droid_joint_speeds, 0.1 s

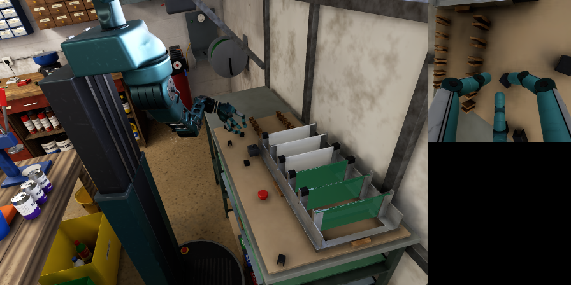R joints -84 35 56 -75 -92 -91, 320 458 63, 56 -8 -82, -81 11 -57, 32, tips 0 -25 153, 21 12 153, -21 12 152. Torso joints 708. Base. Camera 307 -666 766, -10 82 -57, 99 3 -14

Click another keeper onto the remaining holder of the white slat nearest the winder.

[0.02, 0.02, -0.17, 0.01, 0.06, 0.13, 0.78, 0.000, 0.000, 0.000, 0.000, 0.000, 0.000, 0.000, 0.000, 0.000, 0.000, 0.000, 0.000, 0.00]
